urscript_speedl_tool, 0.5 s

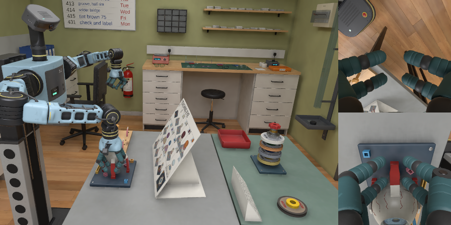R -206 557 887, -1 100 4, -100 -1 1, 23, tips 19 -20 131, 19 19 131, -19 19 131, -19 -19 131. L -310 436 1573, 0 100 0, 66 0 75, 20, tips 19 18 109, 19 -18 109, -19 -18 109, -19 18 109. Base. Camera 638, 1 34 94, 100 -3 0

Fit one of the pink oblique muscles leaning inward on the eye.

speedl(in_tool([0.017, 0.000, -0.054, 0.00, 0.00, 0.03]), a=5) # right
rq_move(203) # right
set_thumb([0.000, 0.000, 0.000]) # right
set_index([0.000, 0.000, 0.000]) # right
set_middle([0.000, 0.000, 0.000]) # right
set_ring([0.000, 0.000, 0.000]) # right
speedl(in_tool([0.000, 0.000, 0.000, 0.00, 0.00, 0.00]), a=5) # left
rq_move(209) # left
set_thumb([0.000, 0.000, 0.000]) # left
set_index([0.000, 0.000, 0.000]) # left
set_middle([0.000, 0.000, 0.000]) # left
set_ring([0.000, 0.000, 0.000]) # left
set_base([0.000, 0.000, 0.000])
